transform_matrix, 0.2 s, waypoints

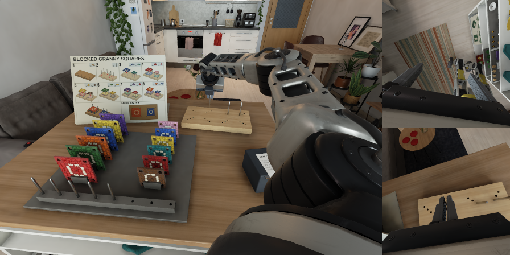R 476 -733 109, 25 -52 -82, -89 -45 1, 5. L 290 329 241, 0 0 -100, 0 -100 0, 110. Base. Head -53 34. Camera 93 -71 448, 49 -66 -56, -80 -60 0
right matrix: 0.373 -0.892 0.254 0.476 -0.728 -0.451 -0.516 -0.733 0.575 0.007 -0.818 0.109; gripper: 0.005
left matrix: 1.000 0.001 0.001 0.290 0.001 -1.000 0.000 0.329 0.001 0.000 -1.000 0.241; gripper: 0.110
base: 0.000 0.000 0.000
head: -0.932 0.596

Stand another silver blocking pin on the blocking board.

right matrix: 0.372 -0.892 0.257 0.477 -0.730 -0.452 -0.513 -0.732 0.574 0.004 -0.819 0.099; gripper: 0.000
left matrix: 1.000 0.001 0.001 0.291 0.001 -1.000 0.000 0.329 0.001 0.000 -1.000 0.241
base: 0.000 0.000 0.001
head: -0.930 0.595
